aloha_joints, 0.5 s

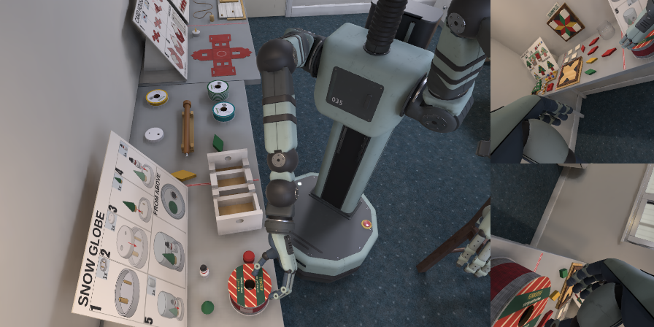R joints 121 -14 31 76 6 11 -85, 648 97 106, 76 -16 -63, 16 99 -7, 48, tips 13 9 104, 18 69 105, 3 70 105, -10 71 102. L joints 162 -11 -63 115 -59 -23 -12, 420 375 290, 0 0 -100, -100 0 0, 81, tips 13 10 103, 18 -89 104, 3 -89 105, -11 -90 102. Torso joints 651. Base. Camera 881 226 839, -49 -40 -77, -63 78 0
[2.827, -0.198, -1.103, 2.001, -1.022, -0.409, -0.204, 1.00, 0.013, 0.010, 0.103, 0.018, -0.089, 0.104, 0.003, -0.089, 0.105, -0.011, -0.090, 0.102, 2.118, -0.240, 0.544, 1.329, 0.111, 0.192, -1.488, 0.60, 0.013, 0.009, 0.104, 0.018, 0.069, 0.105, 0.003, 0.070, 0.105, -0.010, 0.071, 0.102, 0.651, 0.000, 0.000, 0.000]

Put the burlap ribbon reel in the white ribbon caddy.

[2.826, -0.198, -1.102, 2.000, -1.021, -0.409, -0.203, 1.00, 0.013, 0.010, 0.103, 0.018, -0.089, 0.104, 0.003, -0.089, 0.105, -0.011, -0.090, 0.102, 2.080, -0.242, 0.524, 1.299, 0.093, 0.196, -1.501, 0.60, 0.013, 0.009, 0.104, 0.018, 0.070, 0.105, 0.003, 0.069, 0.105, -0.010, 0.070, 0.102, 0.651, 0.000, 0.000, 0.000]
